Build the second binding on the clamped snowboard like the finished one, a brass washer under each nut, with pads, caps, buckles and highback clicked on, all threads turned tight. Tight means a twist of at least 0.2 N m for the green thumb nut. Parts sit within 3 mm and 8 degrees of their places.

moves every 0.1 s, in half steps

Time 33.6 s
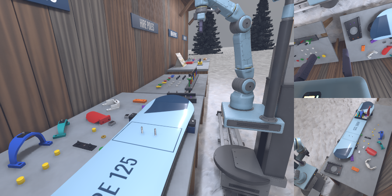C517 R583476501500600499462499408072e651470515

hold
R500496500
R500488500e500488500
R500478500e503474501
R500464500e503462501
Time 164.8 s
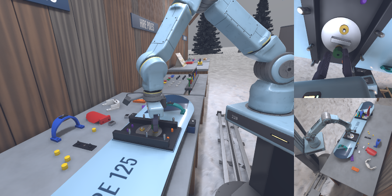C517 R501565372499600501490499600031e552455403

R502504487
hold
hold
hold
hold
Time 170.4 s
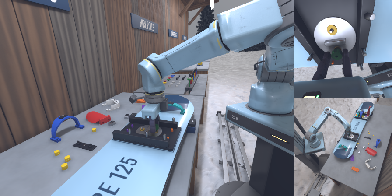C517 R503566371500600500519500598032e567487330

R486500499502386499500
R486500496502386499500
R486500492500384500500
R488498491500384500500e491460537
R490498487500386500500
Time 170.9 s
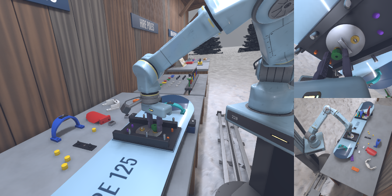C517 R499566370500600501423499563032e564475340

R495500482502384499500
R497500486502386499500
R500500484500386500500
R503500485500386500500
R505498485502384499500
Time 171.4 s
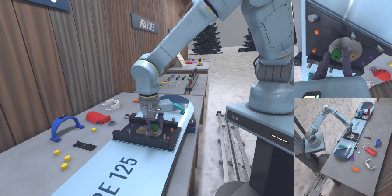C517 R498566366499600501408500462032e562465351

R509498488502384499500e497472536
R512500489500384500500
R514500492500386500500
R514500497502386499500
R515500498503386501500
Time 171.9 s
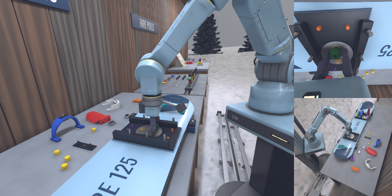C517 R502566364500600501491501400032e561458363

R514498501501386502500
R515498505500386500500
R514500508502384499500
R509500508502386499500
R508500509502386499500e492492543
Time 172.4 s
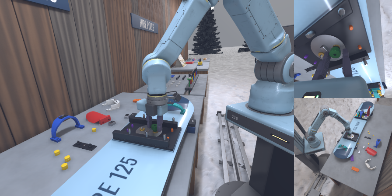C517 R505566365500600501584501445032e559453377

R505500513501386502500e492494543
R502500515501386502500e490496547
R498498517502384499500
R495500515502384499500
R493500511500384500500
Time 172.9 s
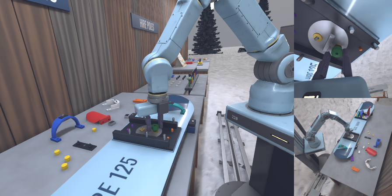C517 R506566369500600501588500548032e556452390

R487500510500384500500
R482500508501386502500
R480500502501386502500
R482500496500392500500e484514532
R488500495500430500500e489510518
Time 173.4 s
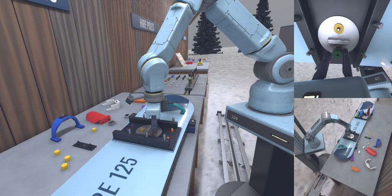C517 R502566372500600501501499600032e552455402

hold
R499500494
hold
hold
R500498488497500499500
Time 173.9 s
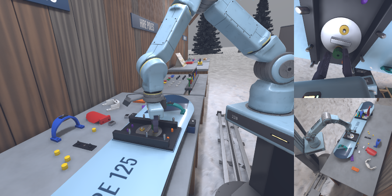C517 R502566372499600501490499599032e551456403

R500498484497502499468
R499498482
hold
R500498484
hold
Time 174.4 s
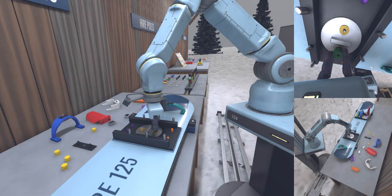C517 R502566372500600501490499600023e551456403

hold
R500498484497504502500
R502498483497528502500
R506498483497556502500
R508498482497586502500
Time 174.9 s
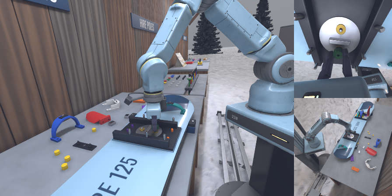C517 R502566372500600501511499599022e552455401

R510498481497608502500
R509498476495618503500
R508498474495618503500
R506498474495620503500
R503500473496622505500
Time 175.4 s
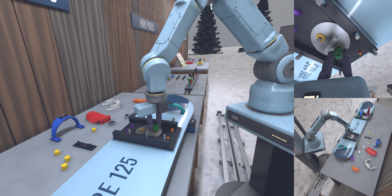C517 R505566370500600502591499540022e556453389

R500500472496622505500e519498436
R498500471498618504500
R494500473498618504500
R492500474498618504500
R489500476498618504500
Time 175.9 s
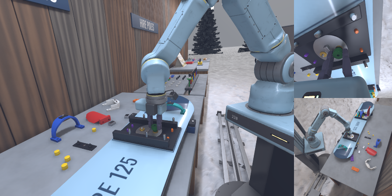C517 R504566367501600502577501436023e559454375

R488500479498622504500
R486500483498622504500
R485502486499620503500
R484502488499622503500
R484502493499622503500
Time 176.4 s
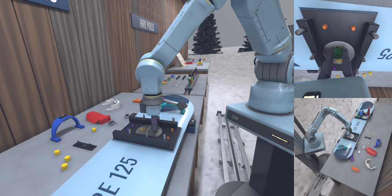C517 R502565366501600502477502403023e561458362

R486502496499622503500e510530441
R487502498499620503500
R489502501499622503500
R492502502499622503500
R496502505499622503500
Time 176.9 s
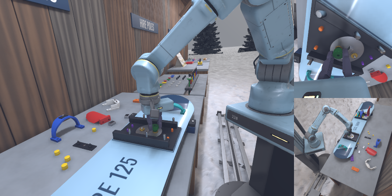C517 R499565367501600501403502476023e563466350

R498502505499624503500
R500502504499620503500
R503502505499622503500
R506502503499620503500e514550448
R508504502499622503500
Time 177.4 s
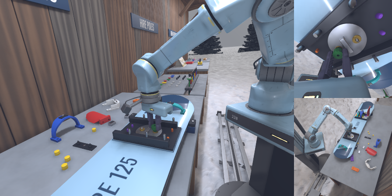C517 R500565370501600500436501577022e565476338

R509504500501620502500
R510504497501622502500
R510504494501620502500
R509504492501620502500
R510504490501618502500
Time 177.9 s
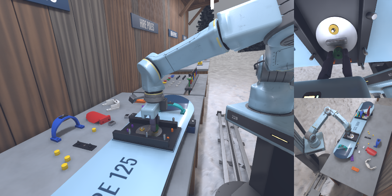C517 R503565370500600499541501591022e568490328

R507504489501610502500
R504502491501570502500
R501502493501528502500
hold
hold
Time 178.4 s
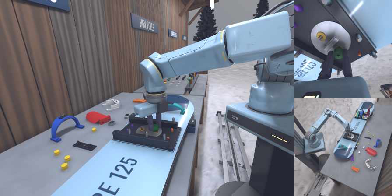C517 R504565369500600500581500558022e569497324

R499502494501500502510
R499502494501500502509
R497502495
hold
hold
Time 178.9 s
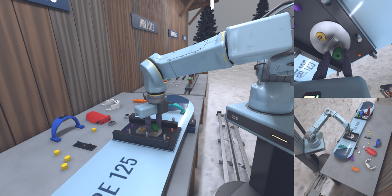C517 R505566369500600500581500559032e569498323

R499498498499496503500
R500498500499484503500
R498498504500454500500
R494500506500422500500
R489500504500400500500e490456527
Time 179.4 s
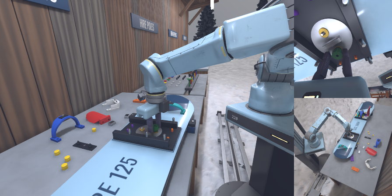C517 R504566370499600500557500582032e569493326

R486498503500388500500
R482498501500384500500
R482498496500382500500
R484498493500382500500
R486498492500382500500
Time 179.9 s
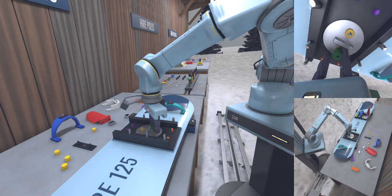C517 R500566370500600500455500589032e565479336

R489498488500384500500e490462535
R490500487500384500500
R494500485500384500500
R497498486500382500500
R500498484502382499500
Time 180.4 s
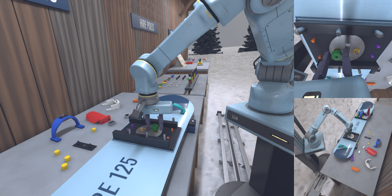C517 R498566367500600500400500501032e563469347

R505500484502382499500
R508500486500384500500
R509500488500382500500
R513500490503382501500e499474535
R514500492503384501500e499476535
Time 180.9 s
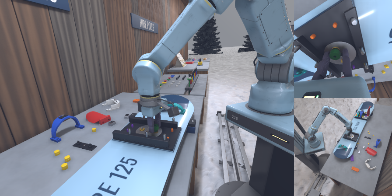C517 R500566364500600501454501411032e562460358

R515498494502382499500e497476543
R513498499500384500500e494478547
R513498502500382500500
R514500504502382499500
R511500507502384499500
